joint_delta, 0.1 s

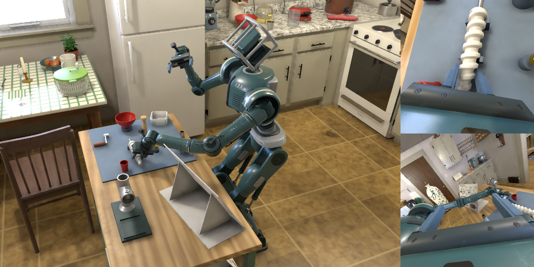R joints 39 37 8 122 -69 77 0, 385 -159 411, 24 97 -7, 93 -25 -28, 110. L joints 62 17 -57 55 -111 59 -61, 668 77 33, 37 -45 -81, -93 -14 -35, 36. Torso joints 357. Base. Camera 707 1770 1248, -18 -82 -54, -98 22 0

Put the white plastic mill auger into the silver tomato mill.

L504502500506499506507465 B500500500
